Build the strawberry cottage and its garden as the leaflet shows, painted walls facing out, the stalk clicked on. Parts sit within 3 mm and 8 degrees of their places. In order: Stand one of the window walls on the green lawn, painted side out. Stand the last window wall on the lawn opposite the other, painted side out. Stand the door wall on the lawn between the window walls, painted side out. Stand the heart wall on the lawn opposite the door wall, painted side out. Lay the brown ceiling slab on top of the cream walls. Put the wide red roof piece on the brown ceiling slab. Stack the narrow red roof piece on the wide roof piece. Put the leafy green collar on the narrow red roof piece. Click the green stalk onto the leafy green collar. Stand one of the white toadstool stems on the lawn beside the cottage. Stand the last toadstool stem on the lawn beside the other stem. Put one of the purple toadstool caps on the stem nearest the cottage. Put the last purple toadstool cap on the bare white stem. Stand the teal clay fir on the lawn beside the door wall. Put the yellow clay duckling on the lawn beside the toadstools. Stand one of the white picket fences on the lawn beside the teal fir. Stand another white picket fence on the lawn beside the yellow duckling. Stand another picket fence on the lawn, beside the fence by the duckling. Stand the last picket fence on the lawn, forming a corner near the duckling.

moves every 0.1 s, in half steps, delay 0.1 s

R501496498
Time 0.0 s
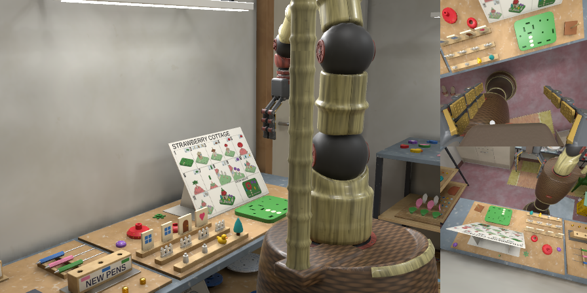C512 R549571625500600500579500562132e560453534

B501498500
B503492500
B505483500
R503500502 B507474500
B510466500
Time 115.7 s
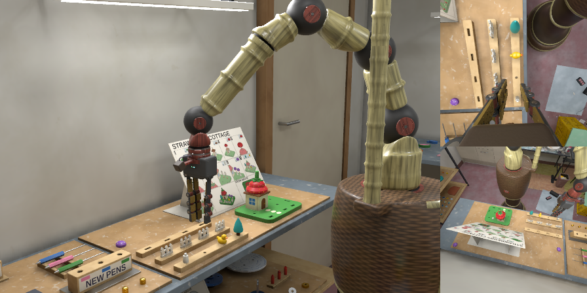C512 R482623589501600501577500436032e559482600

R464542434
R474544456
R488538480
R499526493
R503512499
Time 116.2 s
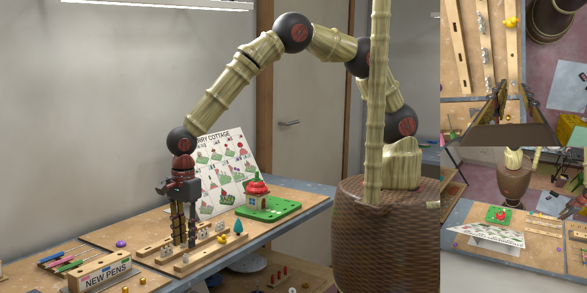C512 R473634574501600501577500436032e549494591

hold
hold
R501510498
R501524498
R503532499
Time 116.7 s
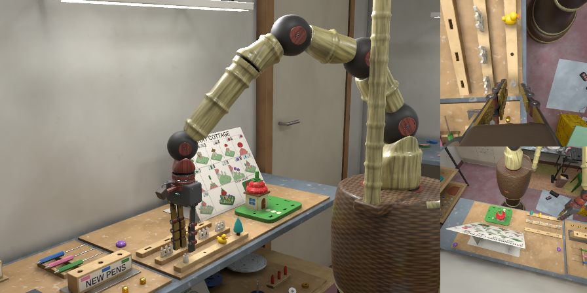C512 R473636574500600500577500436032e548495591

R502528501502500501479
R502522501
R504514500
hold
R503498499
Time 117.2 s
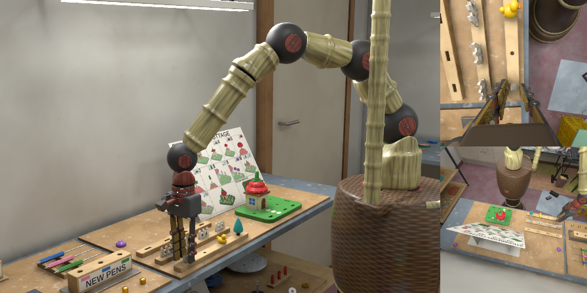C512 R473644574500600501577500436031e545500590

hold
hold
hold
hold
R503496499500500500495
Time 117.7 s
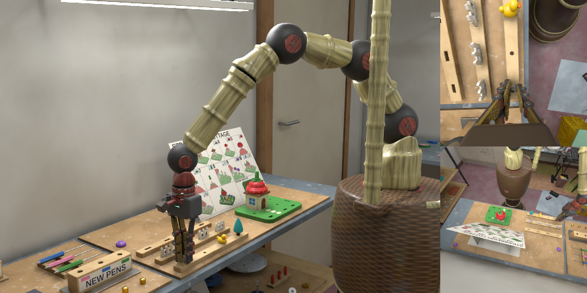C512 R473644574500600501577500436014e545500590

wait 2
R503482502
R505466503
R514452515
R529446530
R547450554
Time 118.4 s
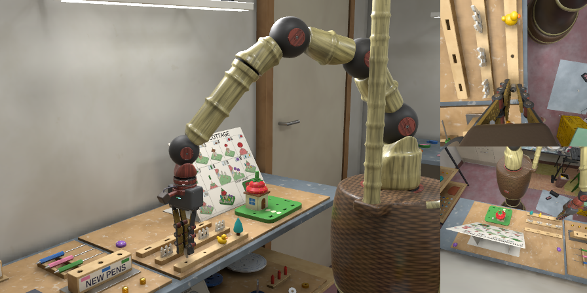C512 R475637576500600501577501436014e548496591

R564460573
R572468584
R574472585
R574476585
R574476585
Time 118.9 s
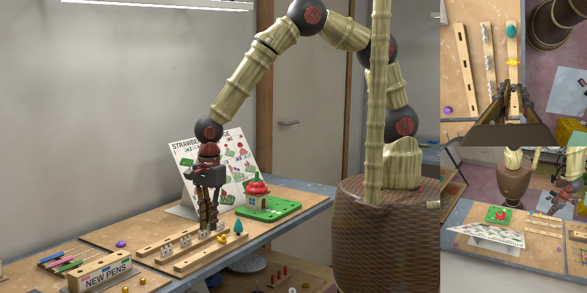C512 R492628596499600500577500436014e560482602

R574476585
R574476585
R574478588
R574478588
R573478587
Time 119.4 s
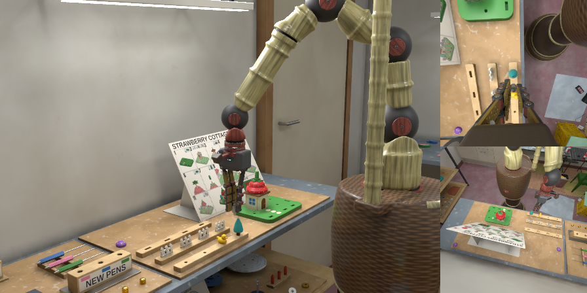C512 R511623620499600500577500436014e575472613

R572480589
R571484590501500498500
R571486590
R571488590
R572490593
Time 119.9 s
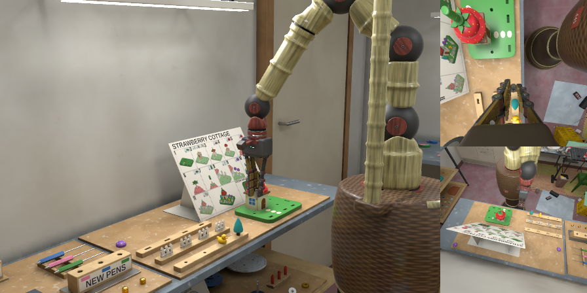C512 R528619641499600499577500436014e588467623

R571494595
R568498596
R562500597
R553504601
R543508607503500499500
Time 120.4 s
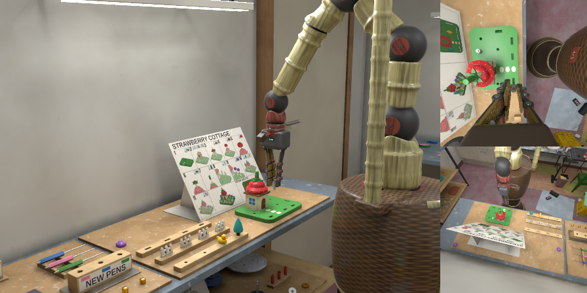C512 R547619669499600499577500436014e597465632

R532514610
R513522611
R496530608
R482540602
R478548593
